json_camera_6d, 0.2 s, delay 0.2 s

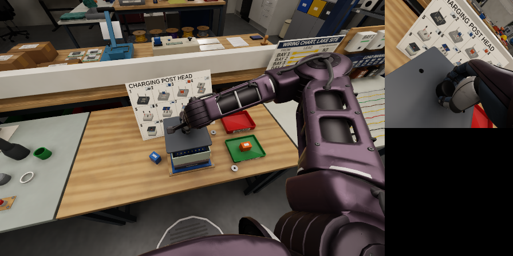R -24 5 548, 0 62 78, -30 -75 60, 25, tips 13 24 104, 20 63 105, 4 61 105, -8 33 51, -17 33 46. Base. Head -13 51. Camera 642, 0 -62 -78
{"arm": {"position": [-0.024, 0.005, 0.548], "rotation": [-0.955, 0.234, -0.185, -0.298, -0.746, 0.596], "gripper": 0.025, "thumb": [0.013, 0.024, 0.104], "index": [0.020, 0.063, 0.105], "middle": [0.004, 0.061, 0.105], "ring": [-0.008, 0.033, 0.051], "little": [-0.017, 0.033, 0.046]}, "base": [0.000, 0.000, 0.000], "head": [-0.221, 0.899]}

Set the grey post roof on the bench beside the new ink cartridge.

{"arm": {"position": [-0.110, 0.017, 0.520], "rotation": [-0.897, 0.347, -0.274, -0.442, -0.699, 0.563], "gripper": 0.010, "thumb": [0.017, 0.054, 0.090], "index": [0.018, 0.044, 0.100], "middle": [0.004, 0.046, 0.100], "ring": [-0.008, 0.034, 0.048], "little": [-0.017, 0.034, 0.043]}, "base": [0.000, 0.000, 0.000], "head": [-0.220, 0.899]}
